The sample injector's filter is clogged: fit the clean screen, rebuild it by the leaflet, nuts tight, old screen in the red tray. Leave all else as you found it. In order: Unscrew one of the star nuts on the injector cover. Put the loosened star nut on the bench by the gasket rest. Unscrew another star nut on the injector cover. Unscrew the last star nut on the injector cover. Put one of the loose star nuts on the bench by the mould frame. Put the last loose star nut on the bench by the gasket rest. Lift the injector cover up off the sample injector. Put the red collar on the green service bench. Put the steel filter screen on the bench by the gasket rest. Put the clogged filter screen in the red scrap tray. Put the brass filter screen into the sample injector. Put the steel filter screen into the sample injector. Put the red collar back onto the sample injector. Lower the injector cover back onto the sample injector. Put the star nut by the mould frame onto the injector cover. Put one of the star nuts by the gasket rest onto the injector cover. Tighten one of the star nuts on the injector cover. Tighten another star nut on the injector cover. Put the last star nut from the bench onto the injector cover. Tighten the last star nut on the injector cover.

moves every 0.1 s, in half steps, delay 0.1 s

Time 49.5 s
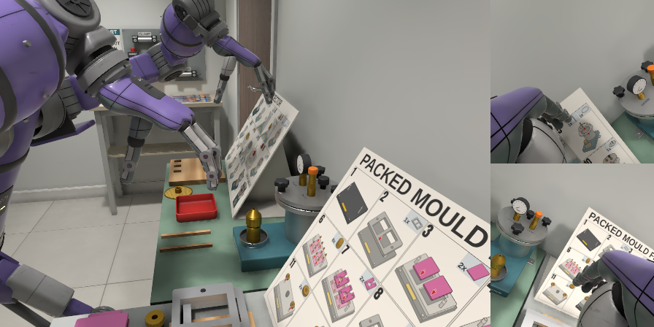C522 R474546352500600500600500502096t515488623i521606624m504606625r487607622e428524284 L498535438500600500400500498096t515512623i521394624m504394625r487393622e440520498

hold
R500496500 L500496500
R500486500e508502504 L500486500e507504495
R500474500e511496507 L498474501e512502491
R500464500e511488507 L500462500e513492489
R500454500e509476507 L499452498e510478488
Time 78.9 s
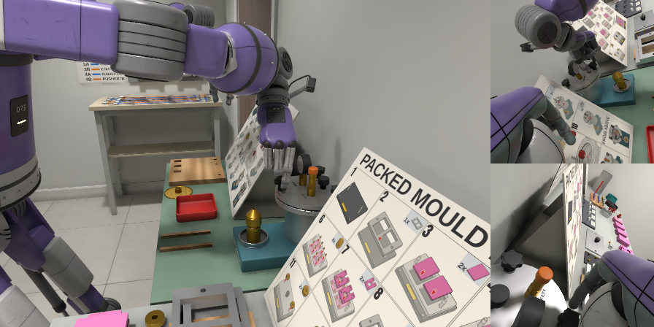C522 R517565394502600501498501400020t515522624i515571626m506543574r490540566e468504366 L483540464500600500428500570021t515478624i515429625m506456575r490460566e408502526

R499500498
hold
R502500499500496500500
R505502502500484496500
R508502505502472489500
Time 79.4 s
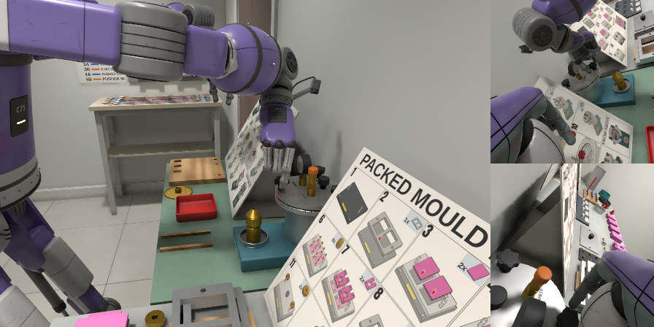C522 R517566394500600500496500400020t515522624i515571626m506543574r490540566e468504367 L483540464500600500428500570021t515478624i515429625m506456575r490460566e408502526

R508502523504466482500
R508502538502468478500e501490487
R501502542502472478500
R494498536503476480500
R494480519504486492500i501494499
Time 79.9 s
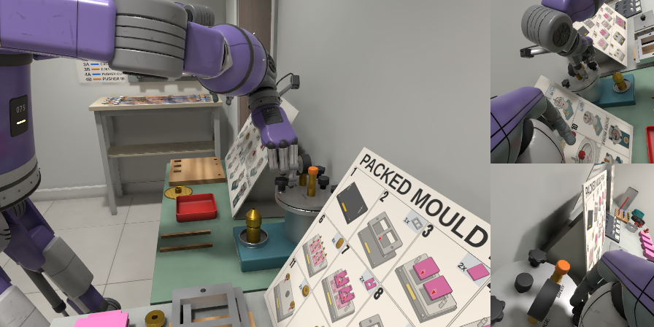C522 R520566401515599503522500403023t515522624i515576626m506543574r490540566e468503362 L483540464500600500428500570021t515478624i515429625m506456575r490460566e408502526

R492464503500494504500
R465470485494498519500i500498499
R434492478491496529500i500501500
R449518483491496527500
R484534491494498519500
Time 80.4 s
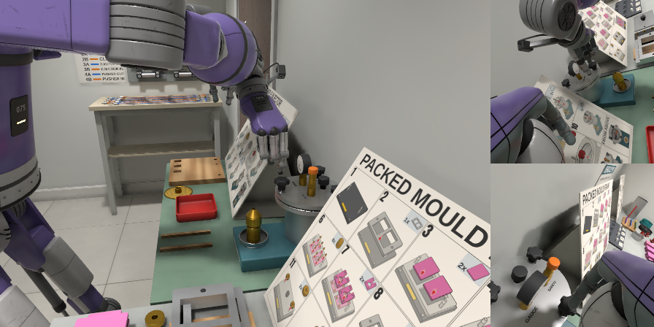C522 R512561401508600503530500405020t515522624i515571625m506543574r490540566e469500357 L483540464500600500428500570021t515478624i515429625m506456575r490460566e408502526

R517528489499500503500e499506503
R536512482505500485500
R545500490509502473500i500501500
R551502507510502469500i501502501
R535504532507502478500i502495500
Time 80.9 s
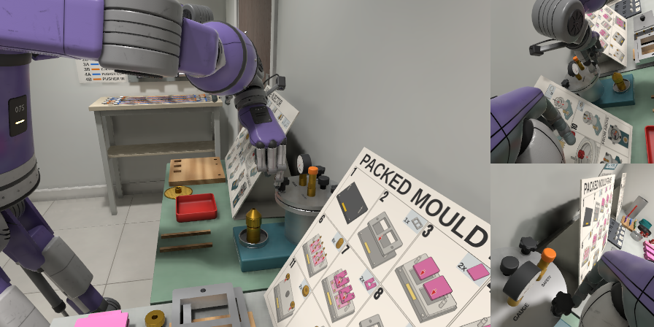C522 R514565397510599503530500405023t515522624i513576626m507543574r490540566e469502356 L483540464501600500428500570021t515478624i515429625m506456575r490460566e408502526

R513500542505502490500i502494500
R500480528502502499500i501494499
R493464505498500507500i500494499
R463470486494496519500i500499500e503478486
R435492479491494527500i499501500e502480478
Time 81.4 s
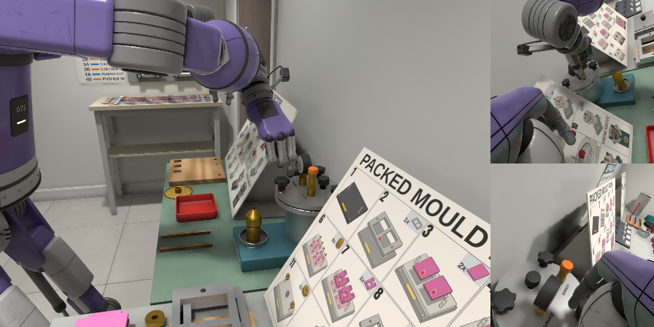C522 R519562403517598505528500404020t515522624i516570625m506543574r490540566e469501360 L483540464501600500428500570021t515478624i515429625m506456575r490460566e408502526

R449516485491496527500e502486495
R484536491494498517500e500502513
R519528489501500502500
R538508482505500485500
R545502488507502474500
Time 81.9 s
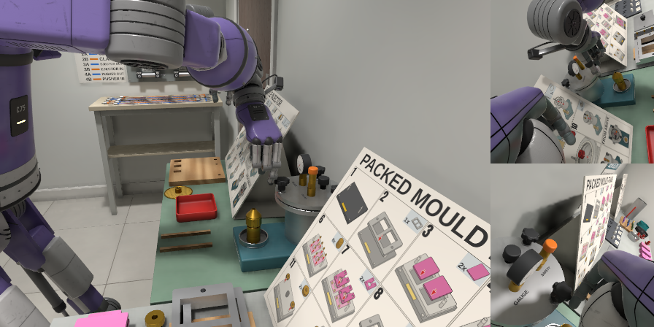C522 R511566399501600501531500405020t515522624i515571625m506543574r490540566e469499358 L483540464500600500428500570021t515478624i515429625m506456575r490460566e408502526

R551500507510504469500i501503501
R536504534509502478500
R514504544504502488500i502494500
R505500532502502493500
R507498508502500495500i500495499
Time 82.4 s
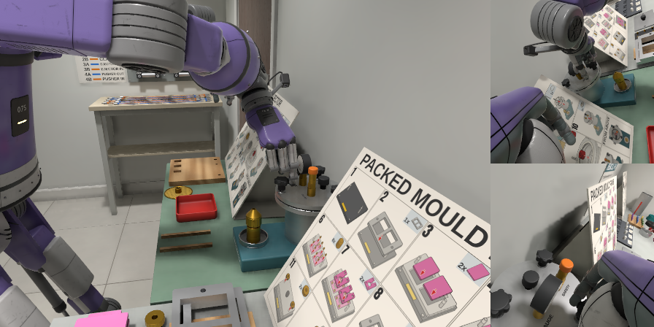C522 R520566402519598506529500404022t515522624i515575626m506543574r490540566e469500360 L484541464500600500428500570021t515478624i515429625m506456575r490460566e408502526

R511500479502498495500i500499499
R507502461503500497500i499501500
R490498457500512506500e503492467
R474496465497524516500e500494489
R480498480496530523500
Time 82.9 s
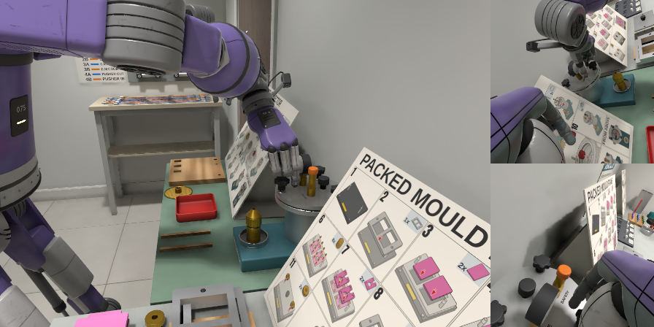C522 R520566397521598506526501403021t515522624i515572625m506543574r490540566e469500356 L483540464500600500428500570021t515478624i515429625m506456575r490460566e408502526

R493500494496532525500
R503500501496532523500
R505498502497530520500
R501500502499518513500
hold
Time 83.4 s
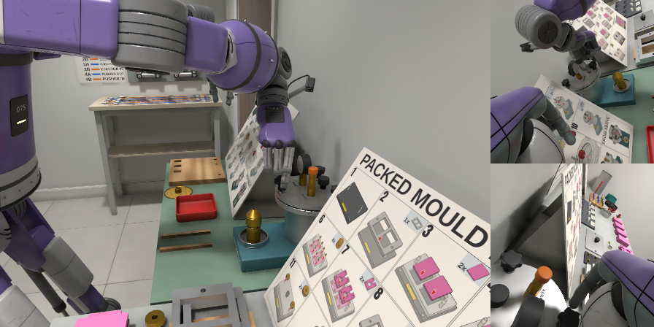C522 R517565395502600500498500400021t515522624i515572626m506543574r490540566e468502366 L483540464500600500428500570021t515478624i515429625m506456575r490460566e408502526

hold
hold
R502502499500484496500
R504502505500468489500
R509502518502464482500
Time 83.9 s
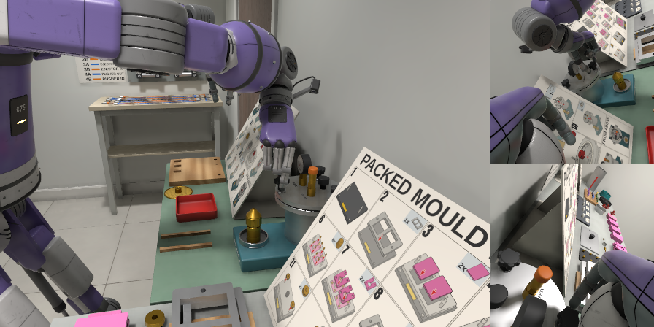C522 R517566395501600500499500400021t515522624i515572626m506543574r490540566e468502366 L483540464500600500428500570021t515478624i515429625m506456575r490460566e408502526

R511500536504468477500
R505500541504472477500
R498502539505478479500
R500502523505488485500i501494499
R507500506504496492500i501493499
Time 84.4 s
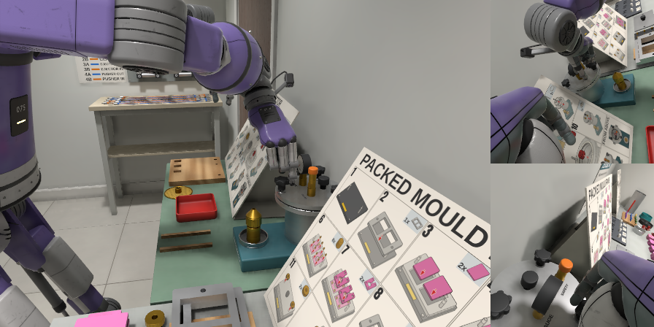C522 R520566402518598505526500403023t515522624i515576626m506543574r490540566e469501361 L483540464500600500428500570021t515478624i515429625m506456575r490460566e408502526

R511500479502498495500i500498500
R507500461500500496500
R488500455498512507500i500501500
R473496463498524518500i500501500
R480498482498530522500
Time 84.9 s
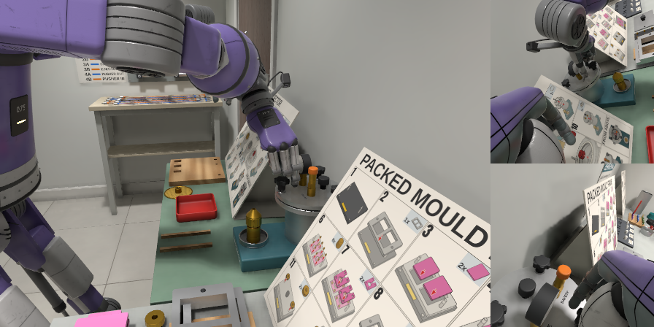C522 R520566397521598506526500403020t515522624i515571625m506543574r490540566e469501355 L483540464500600500428500570021t515478624i515429625m506456575r490460566e408502526

R494500496496532525500
R503500501496532525500
R504500500497528520500
R503500501498518511500
hold
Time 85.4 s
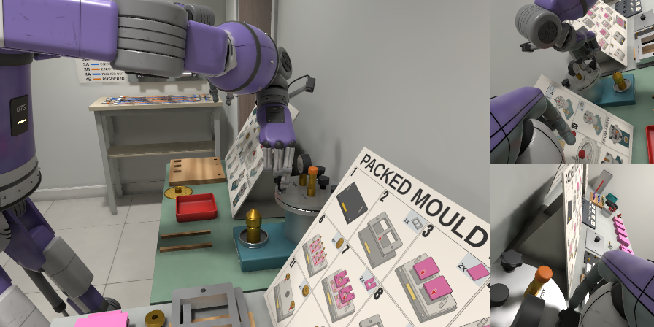C522 R517566395502600501498501400021t515522624i515572625m506543574r490540566e468503365 L483540464500600500428500570021t515478624i515429625m506456575r490460566e408502526

hold
hold
Rt500503500i500497500
Rt500505500i500495500
Rt500505500i500495500
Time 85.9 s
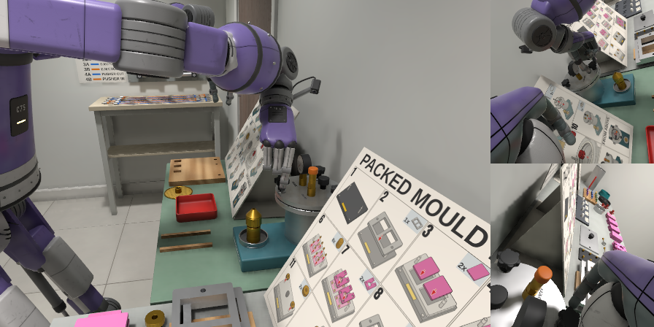C522 R517566395500600500495500400019t515523624i515571626m506543574r490540566e467503368 L483540464500600500428500570021t515478624i515429625m506456575r490460566e408502526

Rt500504500i500495500
Rt500504500i500499500
Rt500504500
Rt500502499i500495499
Rt500509498i501487497m500500498r500500498
Rt501515495i502481494m500500497r500500497
Rt502517495i503480494m500500497
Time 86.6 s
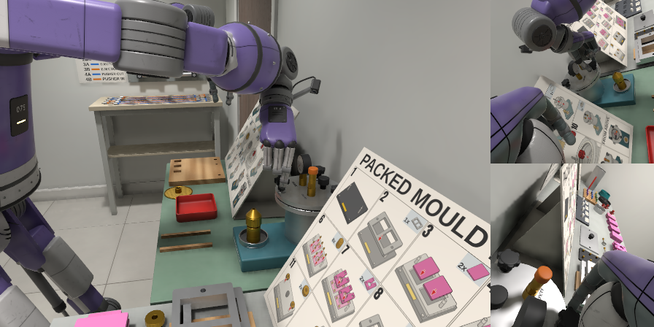C522 R517566395500600500495500400011t515529624i515567626m507543573r490540566e467503368 L483540464500600500428500570021t515478624i515429625m506456575r490460566e408502526

R500500500500496500500t502518495m500500497r500500497
R500500500500478500500t502517495i503481494m500500497r500500497
R500500500500458500500m500500497e507486461
R500500500500446500500m500500497r500501497
R500500500501444502500
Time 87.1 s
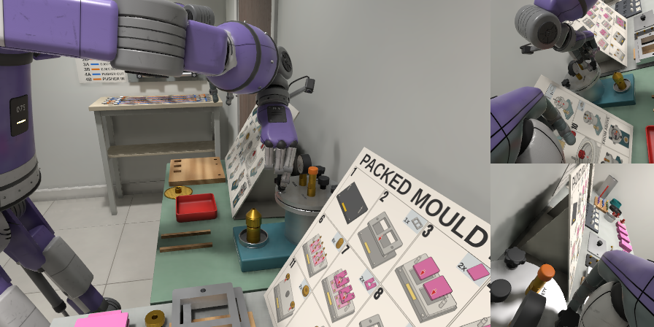C522 R517565395500600500510500401009t515530624i515565625m507543568r490540561e468502363 L483540464500600500428500570021t515478624i515429625m506456575r490460566e408502526

R500500500501444502500m500500497r500501497
R500498500500444500500
R500498500500446500500e502478454
R500498500500450500500m500501498r500501498
R500496500500466500500
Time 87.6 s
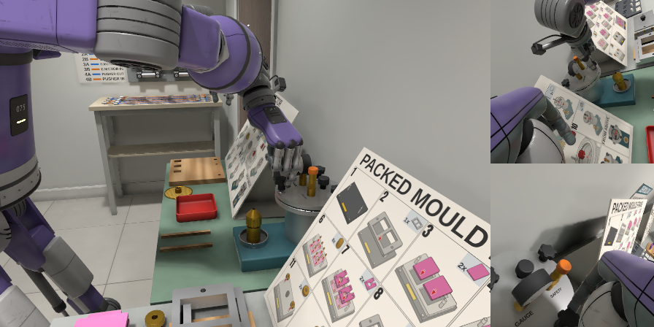C522 R517565395500600500557500418009t516530624i515565625m507543565r490542557e469498351 L483540464500600500428500570021t515478624i515429625m506456575r490460566e408502526

R501494502
hold
hold
Rt500509498i501490498
R500496500500504500500t501500500i500499500
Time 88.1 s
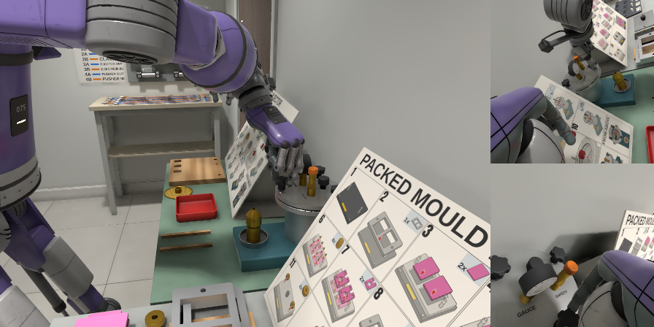C522 R517565395499600500569500427010t516530624i515565625m507544563r490543555e469496347 L483540464500600500428500570021t515478624i515429625m506456575r490460566e408502526

R500496500500522500500t500499500i500501500
R500498500500542500500t500499500i500501500
R500502500500554500500t500498500i500502500
R500504500500556500500t500497500i500503500
R500504500498556501500t500495500i500505500m500499504r500499504e498512552
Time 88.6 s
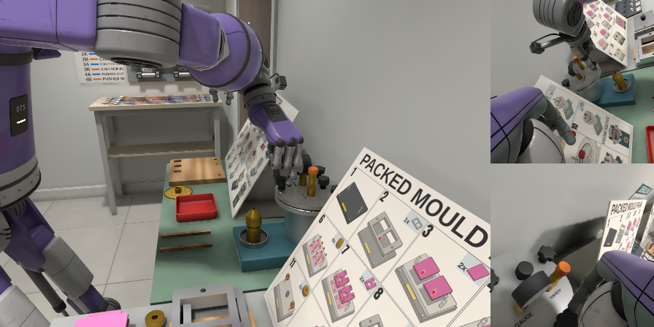C522 R517565395500600501549501413013t515528624i515567626m507544563r490543555e469499353 L483540464500600500428500570021t515478624i515429625m506456575r490460566e408502526

R498504501498556501500t500495500m500500506r500498506
R500502500499556498500t500497500m499500507r500497507
R500502500500552500500m499500506r500499506
R500502500500532500500m500500505r500500504
R498502501m500500503
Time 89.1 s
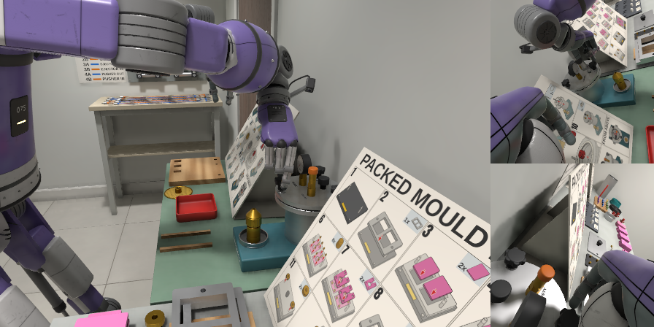C522 R517565395500600500501500400021t515522624i515573626m506544571r490540563e468503366 L483540464501600500428500570021t515478624i515429625m506456575r490460566e408502526

Ri500499499m500500502r500500501
R500500500500500500500r500500501
hold
R500500500
Rt500503500i500498500
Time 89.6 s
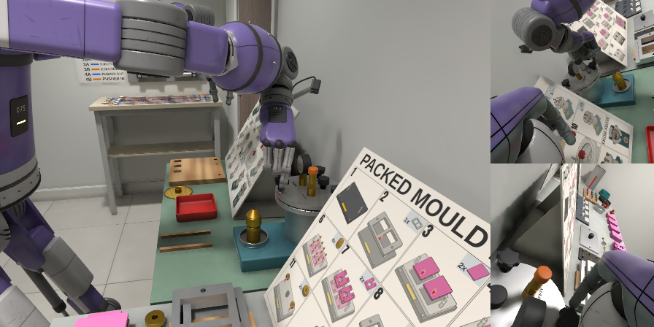C522 R517565395500600500495500400020t515522624i515572625m506543574r490540566e468503367 L483540464500600500428500570021t515478624i515429625m506456575r490460566e408502526

Rt500505500i500496500
Rt500505500
Rt500505500i500496500
Rt500504500i500499500
Rt500501500
Rt500507498i501493498m500500499r500500499
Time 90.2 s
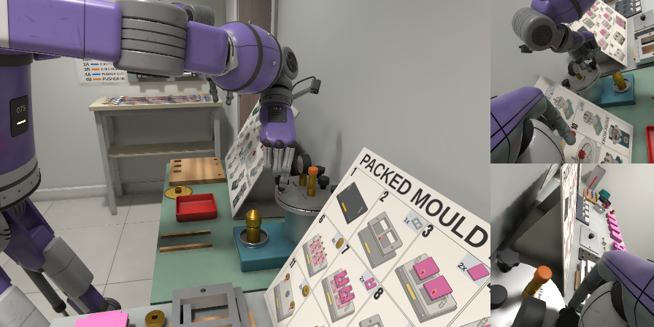C522 R517565395500600500495500400014t515528625i515569625m506543574r490540566e468503367 L483540464500600500428500570021t515478624i515429625m506456575r490460566e408502526

Rt501513496i502486496m500500497r500500497
R500500500500496500500t501518494i502482495
R500500500500478500500m500500497r500500497
R500498500500458500500m500500497r500500497
R500498500500446500500t501513496i502485496m500500497e506482453
R502498499500444500500t501507498i502491498m500500497r500500497
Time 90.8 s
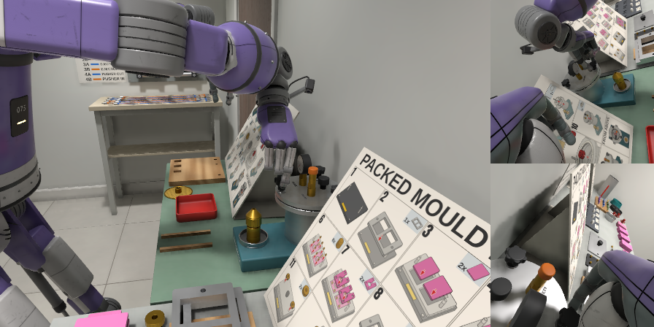C522 R517566395500600500511500401010t515530624i515567625m506544570r490540562e468502363 L483540464500600500428500570021t515478624i515429625m506456575r490460566e408502526

R502498499500446500500t500506499i501493499m500500497r500501497
R500498500500444500500t500508498i501492498m500500497
R500498500500446500500i501492498m500500497r500501498e503480452
R500498500500450500500t501510498i502490498r500501498
R500494500500468500500m500501498
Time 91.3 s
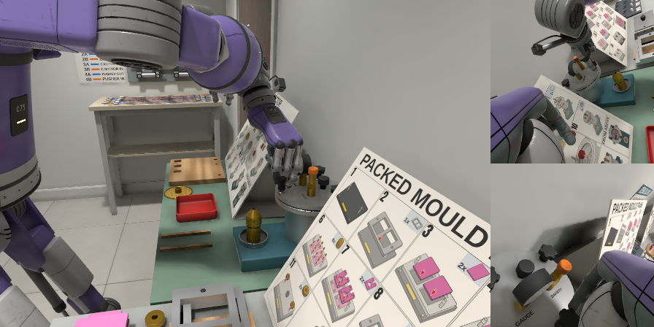C522 R517565395500600500558500418012t515529624i515567625m506544565r490541558e469498351 L483540464500600500428500570021t515478624i515429625m506456575r490460566e408502526

Rt501511497r500501499
R500498500t501512497i501490497m500501499r500501499
Rt501508498i500493498
Rt502508498
hold
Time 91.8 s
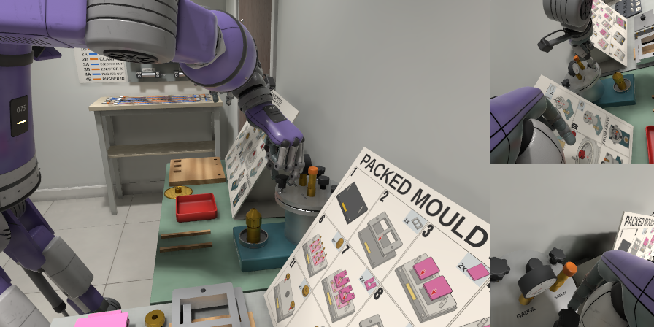C522 R517565395500600500569500427011t514529624i515567625m506545563r490543556e469496347 L483540464500600500428500570021t515478624i515429625m506456575r490460566e408502526

R500498500
R500490500
R497480499500496500500
R481482494500484500500
R458494490500472500500
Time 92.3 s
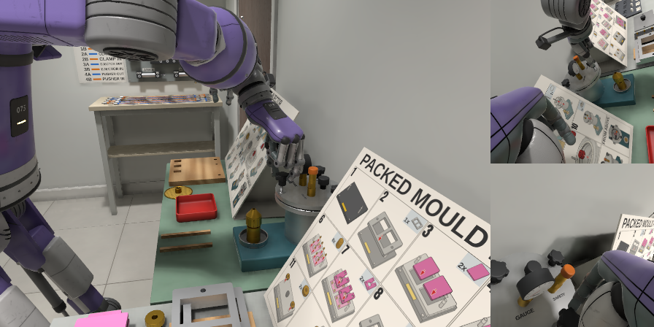C522 R517563395500600500569500428012t515529624i515567625m506545563r490543556e469495346 L483540464500600500428500570021t515478624i515429625m506456575r490460566e408502526

R437516485500464500500e490492444
R425536483501462502500t501510498i501490498e487502443
R418552481501462502500t501512497i502489497e486514445
R416562480501462502500t501514496i502487496e486524450
R418566481500462500500t502515496i502485496e486528456
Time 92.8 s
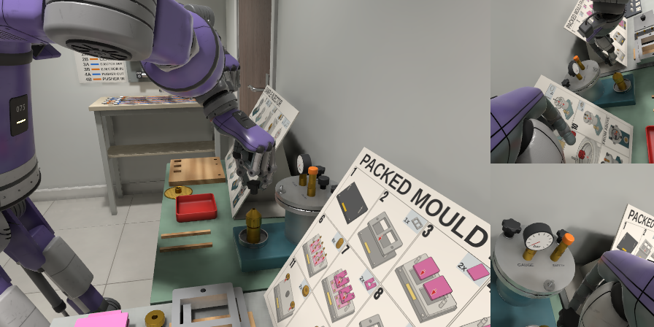C522 R501568391500600500588500452011t515529624i515567625m506545563r490543556e467495333 L483540464500600500428500570021t515478624i515429625m506456575r490460566e408502526

R421572482500464500500t503517495i503484496e485534465
R427580482501466502500t503518494i503483495e485542471
R437582485501468502500t502515495i502486496e484544480
R453588490501472502500t502509498i501491498e487548488
R473578495500478500500t502507498i501493498e489544498
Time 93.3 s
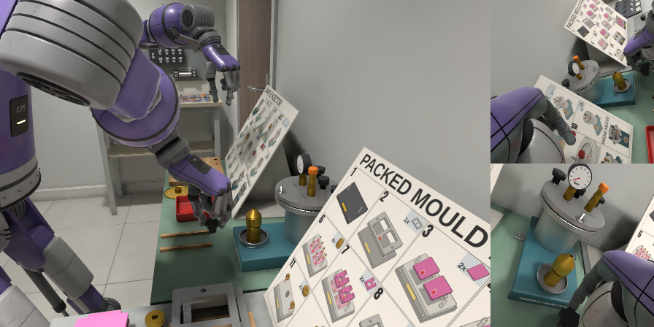C522 R481587387500600500598500482010t515530624i516566625m506545563r490543556e463504324 L483540464500600500428500570021t515478624i515429625m506456575r490460566e408502526

R488560496t502509498i501491498e489540500
R497536499500496500500t502512497i501489497e490530497
R500518500t502510498i501491498
Rt502508498i501493498
hold
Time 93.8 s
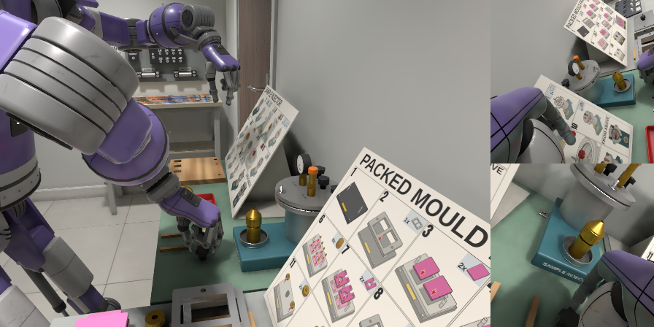C522 R478601386499600500600500492011t515529624i515566625m506545563r490543556e460513324 L483540464500600500428500570021t515478624i515429625m506456575r490460566e408502526

Rt501508498
Rt501506499i501494499 L503498497
Rt500502500i500498500 L518488480502504499500
Rt500499500i500501500 L539476462503508497500
Rt500499500i500501500 L559468442505512496500
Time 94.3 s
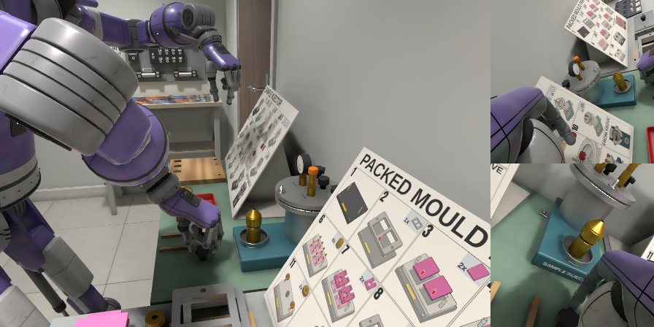C522 R478601386500600500600500492012t516529625i515567625m506545563r490543556e460513324 L485539463501600500429500570021t515478624i515429625m506456575r490460566e411504525

Rt500498500i500502500 L572464431505512496500
Rt500498500i500502500 L578464424505510496500
Rt500496500i500503500 L578468424505510496500
Rt500495500i500502500m500499504r500499503 L576476423505510496500
R500496500m500498507r500498506 L578482422503510497500
